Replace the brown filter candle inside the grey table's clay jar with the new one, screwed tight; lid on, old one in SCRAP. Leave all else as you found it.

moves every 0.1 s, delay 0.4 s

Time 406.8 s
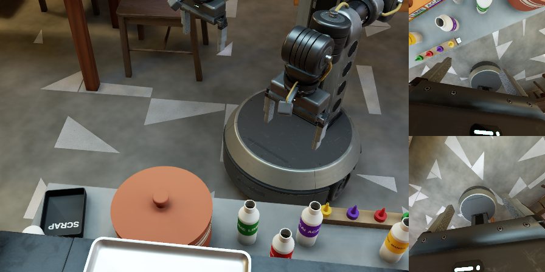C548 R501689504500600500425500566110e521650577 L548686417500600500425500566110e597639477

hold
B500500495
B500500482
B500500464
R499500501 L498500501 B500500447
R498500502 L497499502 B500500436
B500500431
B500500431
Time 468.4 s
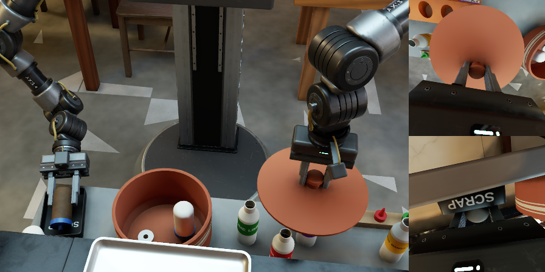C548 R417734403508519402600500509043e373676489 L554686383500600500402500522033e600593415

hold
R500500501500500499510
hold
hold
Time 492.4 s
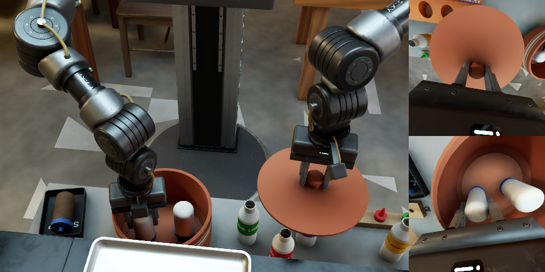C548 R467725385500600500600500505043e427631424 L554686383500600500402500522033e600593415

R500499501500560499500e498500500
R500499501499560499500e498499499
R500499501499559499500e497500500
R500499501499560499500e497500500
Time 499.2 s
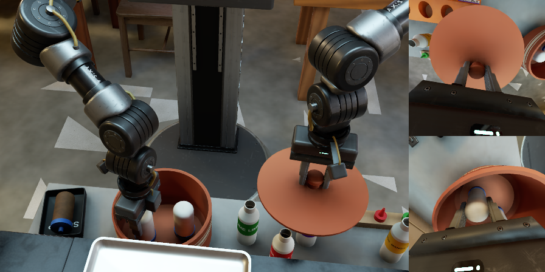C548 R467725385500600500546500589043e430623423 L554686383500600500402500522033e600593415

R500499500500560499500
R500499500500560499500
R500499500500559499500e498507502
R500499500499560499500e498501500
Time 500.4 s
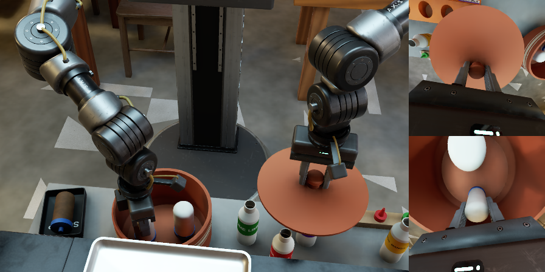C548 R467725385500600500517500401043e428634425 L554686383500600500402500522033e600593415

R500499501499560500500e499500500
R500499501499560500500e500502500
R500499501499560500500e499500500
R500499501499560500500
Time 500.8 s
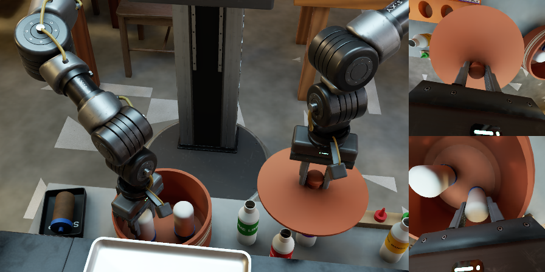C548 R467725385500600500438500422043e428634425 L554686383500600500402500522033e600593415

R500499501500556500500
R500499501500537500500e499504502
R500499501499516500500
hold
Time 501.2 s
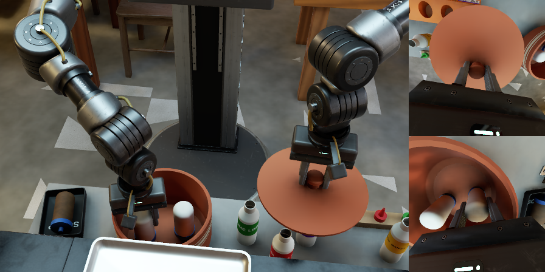C548 R467725385500600500400500493043e427635425 L554686383500600500402500522033e600593415

hold
hold
R500499501500500500510
R500499501500500500509
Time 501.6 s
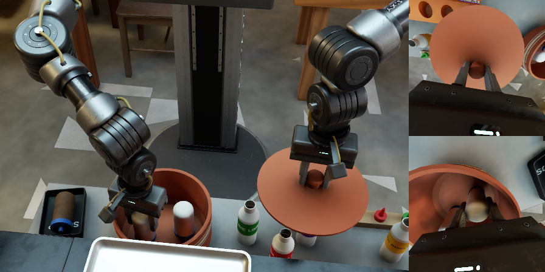C548 R467725385500600500407500536043e427636425 L554686383500600500402500522033e600593415

hold
hold
R499499500499488500500
R499499500499468500500
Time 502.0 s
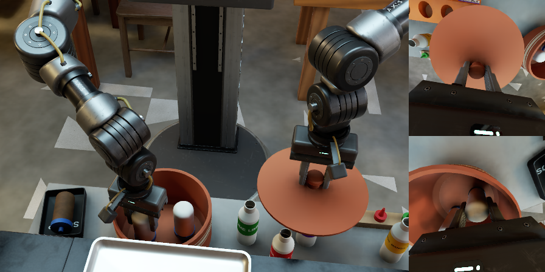C548 R467725385500600500407500536050e427636425 L554686383500600500402500522033e600593415

R500499501500452500500
R500499501500446500500
R500500501500445500500
R499499500499445500500e501486496
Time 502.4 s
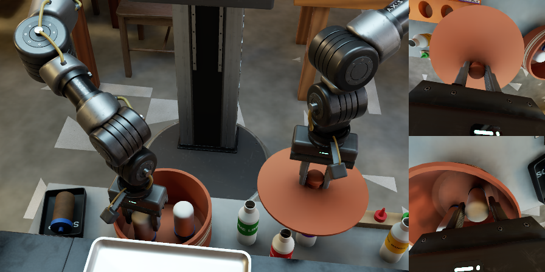C548 R467725385500600500403500526052e427636425 L554686383500600500402500522033e600593415

R500499501500445500500
R500499501500445500500
R500500501500444500500
R499499500499445500500e505486496
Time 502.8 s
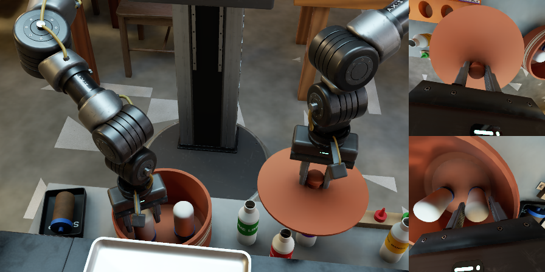C548 R467725385500600500412500453052e427633424 L554686383500600500402500522033e600593415

R499499500499445500500
R500499501499445500500
R500499501500445501500
R500499501500446501500
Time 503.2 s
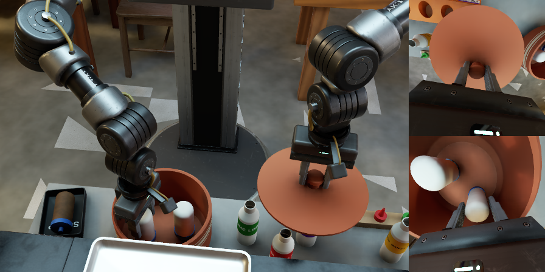C548 R467725385500600500469500405052e428627423 L554686383500600500402500522033e600593415

R500499500500457500500
R500500501500477500500
hold
hold
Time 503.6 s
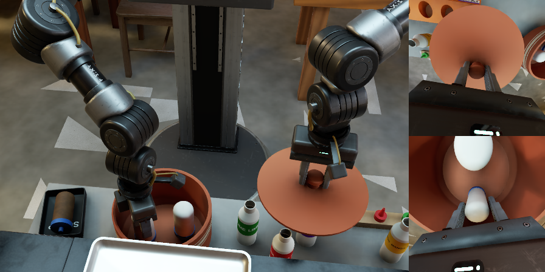C548 R467725385500600500543500410052e431622422 L554686383500600500402500522033e600593415

R499499500499500499460
R499499501500500500460
R499499501500500500460
R500499501500500500460
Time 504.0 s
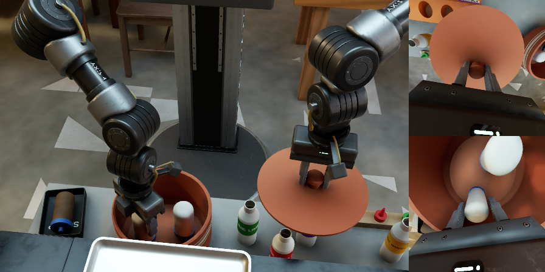C548 R467725385500600500568500427052e432619422 L554686383500600500402500522033e600593415

R500499501500500500490
R500499501500500500490
R500499501500509500490
R500500501500526500500
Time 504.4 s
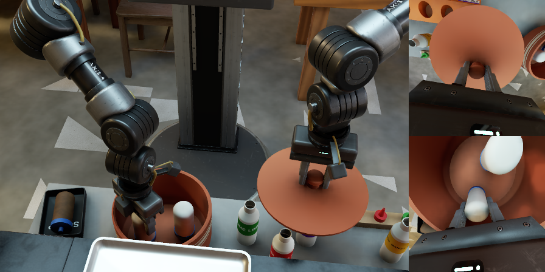C548 R467725385500600500568500427043e432619422 L554686383500600500402500522033e600593415

R500501501500539500500
R500502501500544500500
R500503501500544499500
R500504501500545499500
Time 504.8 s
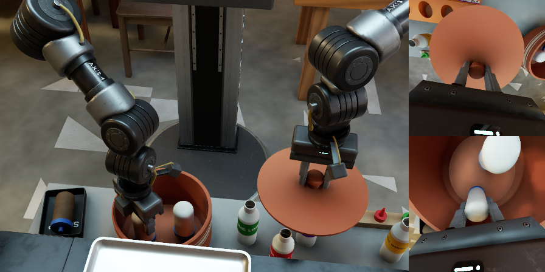C548 R467725385500600500562500422043e432620422 L554686383500600500402500522033e600593415

R501505501500544500500e498512503
R501505501500544499500e498512502
R501506500500544499500e498513503
R501507500500544499500e498515503
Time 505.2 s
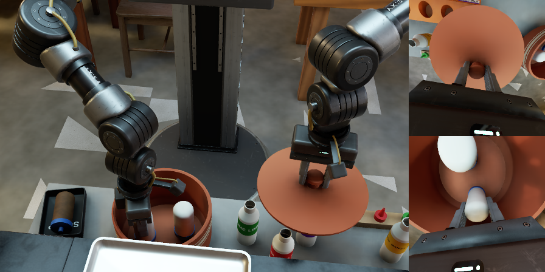C548 R467725385500600500507500400043e430625423 L554686383500600500402500522033e600593415

R500508500500545499500e498516503
R500509500500545499500e497516504
R500509500500542499500
R500509500500536499500
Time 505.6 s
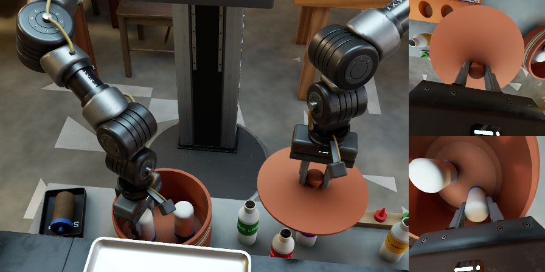C548 R467725385500600500448500414043e429628424 L554686384500600500402500522033e600593415

R500509500499526499500
hold
hold
R500509500499501499500
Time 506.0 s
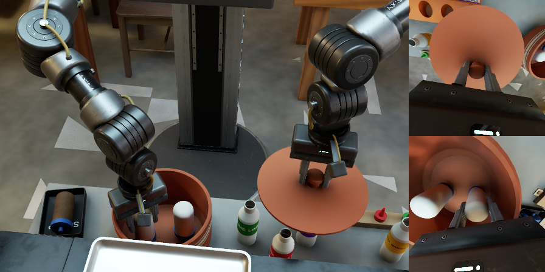C548 R467725385500600500409500457043e428633424 L554686384500600500402500522033e600593415

hold
hold
R500509500499516499500
R500509500500529499500
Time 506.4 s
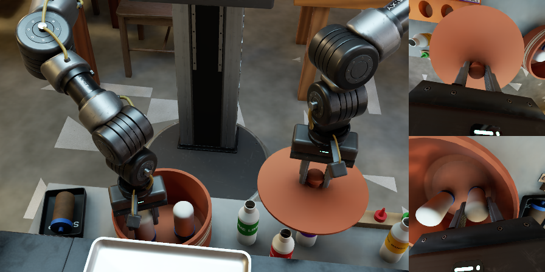C548 R467725385500600500404500473043e428634425 L554686384500600500402500522033e600593415

R500509500500525499500
hold
hold
R500509500500503500500
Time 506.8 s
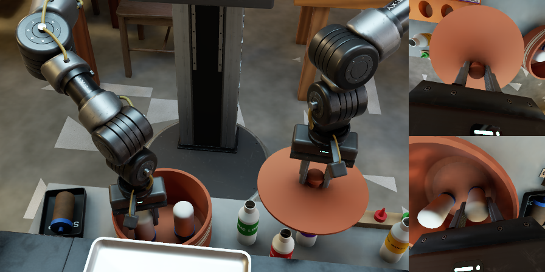C548 R467725385500600500401500486043e428635425 L554686384500600500402500522033e600593415

hold
hold
R500509501500513500500
R500509501500521500500
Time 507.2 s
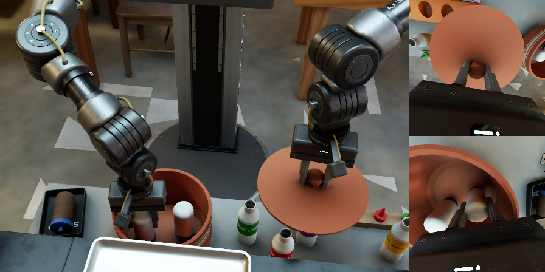C548 R467725385500600500400500499043e428636425 L554686384500600500402500522033e600593415

R499509501500518500500
R499508501500510500500
hold
hold
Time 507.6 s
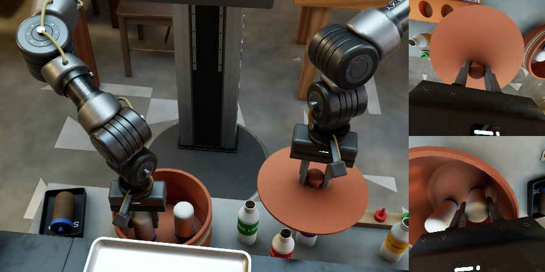C548 R467725385500600500400500506044e428636425 L554686384500600500402500522033e600593415

R499508501500508500500
R499508501500512500500
hold
R499508500501507499500
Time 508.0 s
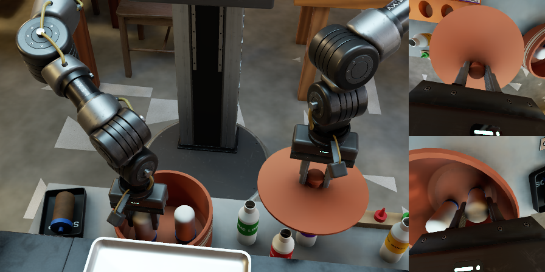C548 R468726385500600499401500516043e428637426 L554686384500600500402500522033e600593415

hold
hold
hold
R499505501500502499514
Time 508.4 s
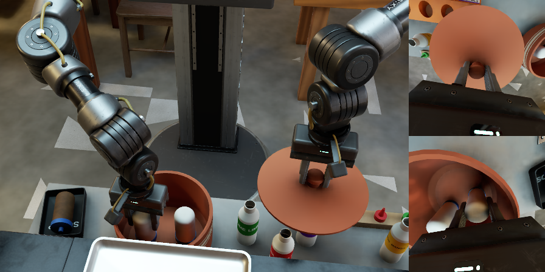C548 R468726385500600499403500524043e428638426 L554686384500600500402500522033e600593415

R499503501500501499500
R499501501
R500494500500499499500
R501486501500498500500e499488497
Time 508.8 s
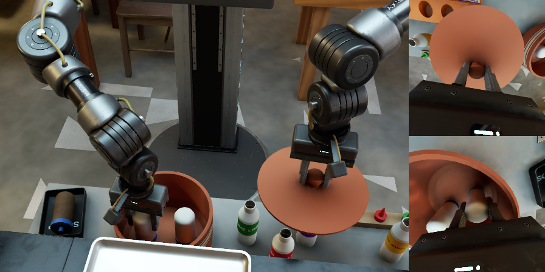C548 R468726385500600499403500525043e428638426 L554686384500600500402500522033e600593415

R501479501500496500500e497480495 L499496502
R500467500500493500500e493467493 L492498501
R499456500500491500500e493455491 L482499501
R499447500500490500500e494444492 L467499501
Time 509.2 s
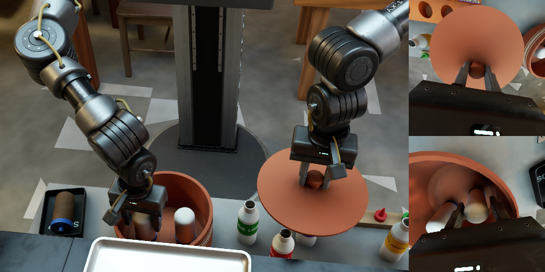C548 R467725385501600499403501525057e427638426 L554686383500600500402500522033e600593415

R497445502500489500500e494439494 L456498501
R487447504500489500500e487439501 L448499501
R475453506501490500500e476448505 L445500501
R461467509501493500500e463465509 L444501502
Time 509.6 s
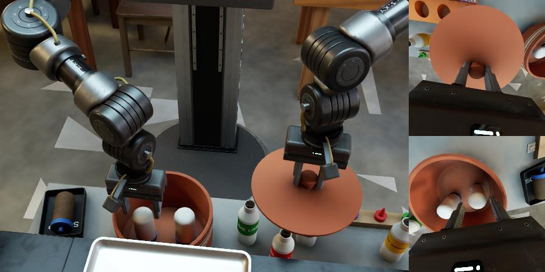C548 R468711385500600499401500515057e425626423 L550686383500600500402500522033e598593414

R452479511500496500500 L443499501
R445491513500498500500 L443500502
R444496513 L443500502e447503498
R445500513 L444500501499500500500e446502501
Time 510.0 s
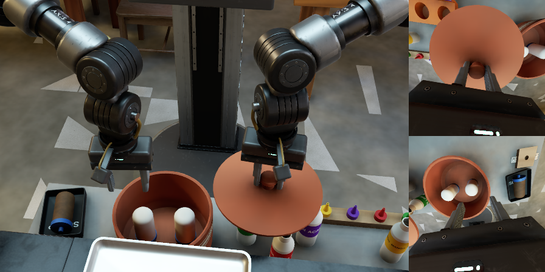C548 R462691386500600499400500501057e419603423 L529688384500600500402500522033e582595410

R444500513 L445501501e443504504
R444499513 L444501502e443506507
R444500513 L446504501e444511510
R448500512 L457514500e452517511
